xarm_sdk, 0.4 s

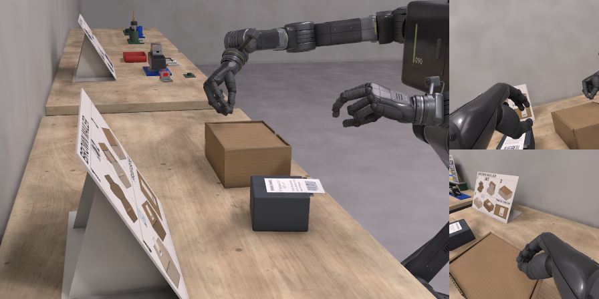R 638 -8 143, -14 54 -83, 97 26 0, 0, tips 15 42 124, 24 51 125, 6 50 125, -10 42 60, -22 40 55. L 470 325 201, 65 -51 -55, -69 -9 -72, 23, tips 15 -28 124, 24 -65 126, 6 -65 125, -10 -40 66, -21 -39 60. Base. Camera 979 1391 495, -22 -93 -31, -97 23 1
right.set_servo_cartesian([638.2, -7.6, 143.2, -180.0, -33.9, 105.0])
right.set_gripper_position(0)
right.move_thumb(15.3, 42.2, 123.9)
right.move_index(23.7, 50.5, 125.3)
right.move_middle(6.0, 50.2, 124.9)
right.move_ring(-10.0, 41.6, 60.2)
right.move_little(-21.7, 40.0, 54.7)
left.set_servo_cartesian([469.6, 325.2, 201.3, -127.6, -24.5, -110.4])
left.set_gripper_position(201)
left.move_thumb(14.5, -27.6, 123.9)
left.move_index(23.9, -65.3, 125.6)
left.move_middle(6.1, -65.3, 125.1)
left.move_ring(-10.1, -40.0, 66.2)
left.move_little(-21.1, -39.1, 59.5)
base.move(0.0, 0.0, 0.0)

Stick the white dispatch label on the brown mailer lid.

right.set_servo_cartesian([638.2, -7.4, 143.2, -180.0, -33.8, 105.0])
right.set_gripper_position(4)
right.move_thumb(15.3, 45.2, 122.9)
right.move_index(23.2, 48.7, 124.5)
right.move_middle(5.8, 49.1, 124.3)
right.move_ring(-10.1, 41.7, 60.2)
right.move_little(-21.3, 40.0, 54.7)
left.set_servo_cartesian([477.0, 361.4, 166.7, -125.0, -8.8, -104.1])
left.set_gripper_position(200)
left.move_thumb(14.5, -27.7, 123.9)
left.move_index(23.9, -65.5, 125.5)
left.move_ring(-10.2, -40.3, 65.9)
left.move_little(-21.4, -39.1, 59.3)
base.move(0.0, -0.1, 0.0)
